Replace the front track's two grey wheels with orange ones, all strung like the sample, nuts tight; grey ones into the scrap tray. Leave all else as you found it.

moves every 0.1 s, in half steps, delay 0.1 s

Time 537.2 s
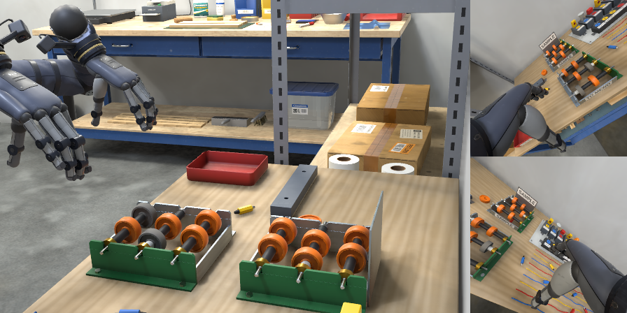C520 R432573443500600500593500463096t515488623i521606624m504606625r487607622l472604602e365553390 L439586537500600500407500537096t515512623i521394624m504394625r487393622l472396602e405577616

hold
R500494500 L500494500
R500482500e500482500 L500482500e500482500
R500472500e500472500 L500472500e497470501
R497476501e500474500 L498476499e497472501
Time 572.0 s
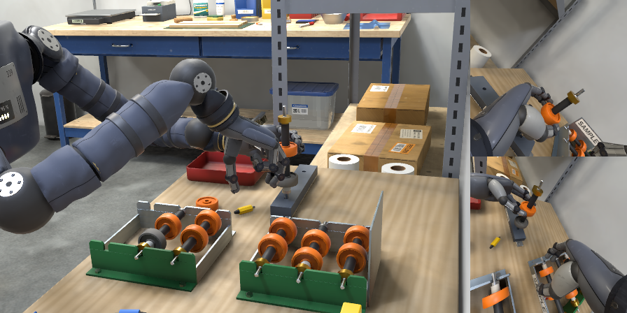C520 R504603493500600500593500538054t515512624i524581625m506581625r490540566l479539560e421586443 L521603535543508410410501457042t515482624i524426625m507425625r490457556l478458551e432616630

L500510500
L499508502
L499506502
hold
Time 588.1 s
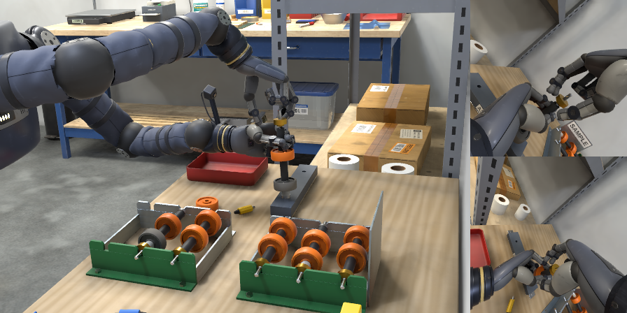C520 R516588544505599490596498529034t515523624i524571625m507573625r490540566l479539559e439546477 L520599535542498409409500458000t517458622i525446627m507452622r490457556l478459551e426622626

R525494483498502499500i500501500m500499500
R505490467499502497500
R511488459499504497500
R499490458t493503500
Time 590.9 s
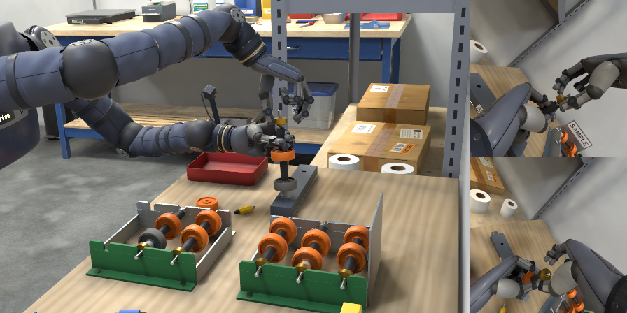C520 R522587538505599490599497514040t517517625i524571625m506571625r490540566l479539559e440547483 L520599535542498409409500458000t517458622i525446627m507452622r490457556l478459551e426622625

R472496490502536496500t498508499
R459498513502552495500t500503500
R476496535501558494500t501500500m500500499
R491496540500544496500
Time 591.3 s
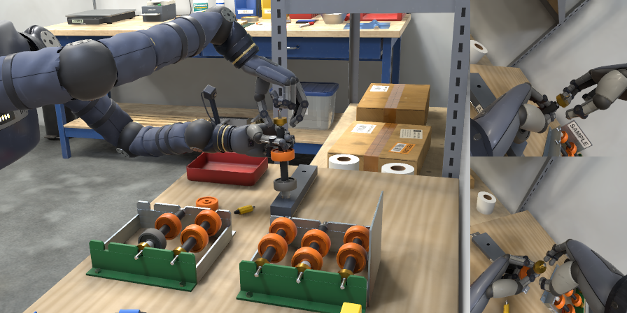C520 R519587535505599491599494484033t514523624i524571625m506571626r490540566l479539559e439547480 L520599535542498409409500458000t517458622i525446627m507452622r490457556l478459551e426622626

R496498529499520497500
R495496511
hold
R495494507498500499500
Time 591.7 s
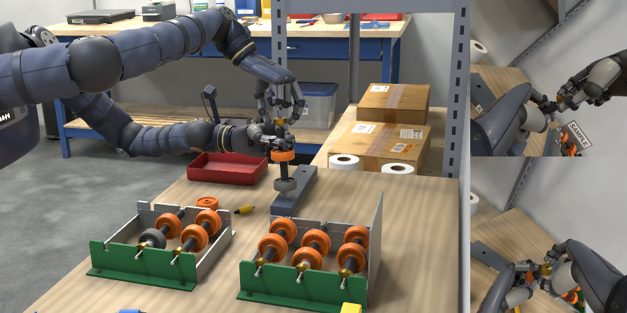C520 R519587539505599491595493470034t515522624i524571625m506571625r490540566l479539559e440547489 L521599535542498409409500458000t517458622i525446627m506452622r490457556l478459551e426622625

hold
hold
R494496508t500505500i500495500m500496500
hold
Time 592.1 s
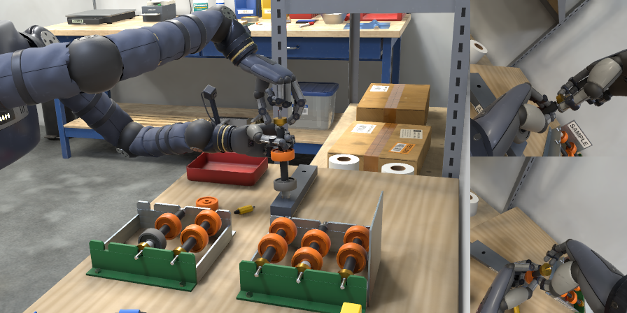C520 R519587539505599490595492470034t515523624i524571625m506571625r490540566l479539559e440547490 L520599535542498409409499458000t517458622i525446627m506452622r490457556l478459551e426622626

Ri500495500m500496500
Rt500504500i500495500m500496500
Rt500504500i500495500m500496500
Rt500499500i500499500m500496500
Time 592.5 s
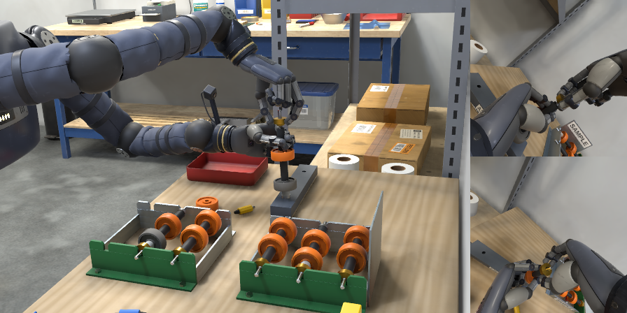C520 R519587539505599490595492470023t515527624i524565626m506565625r490540566l479539559e440547490 L520599535542498409409500458000t517458622i525446627m507452622r490457556l478459551e426622626

Rt500502499i500498499m500499500
Rt501507498i499496499m500499499r500500499l500500499
Rt501512497i499494498m500497498r500500497l500500497
Rt501512497i499494498m500496498
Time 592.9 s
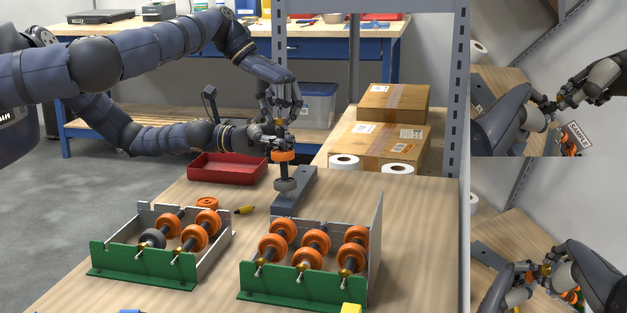C520 R519587539505599490595492470022t515528624i524564626m506564625r490540565l479539559e440547490 L520599535542498409409500458000t517458622i525446627m507452622r490457556l478459551e426622626

R494496508497486501500r500500497l501501497
R495494507497460503500r500500497
R495494507497434507500l501501498e497504446
R495496507496414509500r500500497l500500498e495508441
